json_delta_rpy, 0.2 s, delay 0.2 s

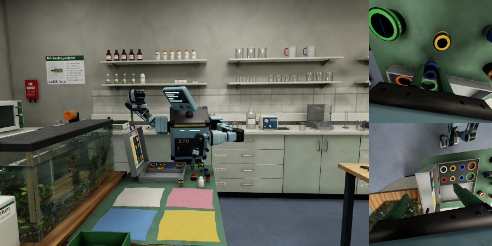R 319 -400 385, 0 0 -100, 0 100 0, 110. L 442 1 55, -2 -26 -97, 99 -11 1, 31. Base. Camera 2184 -128 579, -99 4 -12, 4 100 -1

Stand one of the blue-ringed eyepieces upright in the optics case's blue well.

{"left": {"position": {"x": -8.6, "y": -14.9, "z": 25.1}, "grip": 0.21}}
